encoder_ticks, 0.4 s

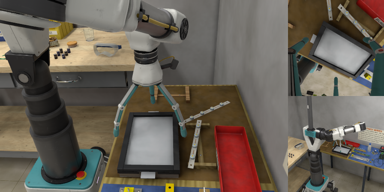R joints 107 49 -123 118 -94 65 -23, 414 -167 765, 0 1 -100, 0 -100 -1, 175, tips 0 -107 193, 93 53 193, -93 53 193. Torso joints 282. Camera 483 -774 1234, -12 84 -52, 99 9 -7
3269,2609,648,3387,975,2786,1786,175,0,-107,193,93,53,193,-93,53,193,282

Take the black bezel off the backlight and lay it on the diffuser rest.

3241,2602,642,3373,952,2767,1784,175,0,-107,193,93,53,193,-92,53,194,282
